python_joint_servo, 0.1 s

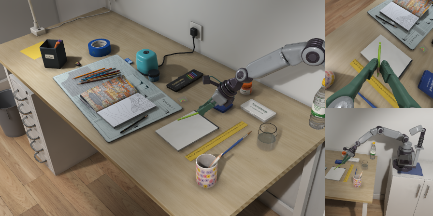R joints -22 67 63 38 14 -38, 615 278 147, 53 37 -76, 46 -88 -11, 6. Camera -205 1122 1051, 62 -50 -60, -65 -76 -5
arm.servo_j([-0.377, 1.164, 1.092, 0.669, 0.245, -0.659])
arm.gripper.move(0.006)

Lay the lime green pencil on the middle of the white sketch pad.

arm.servo_j([-0.355, 1.345, 0.857, 0.476, 0.262, -0.573])
arm.gripper.move(0.000)
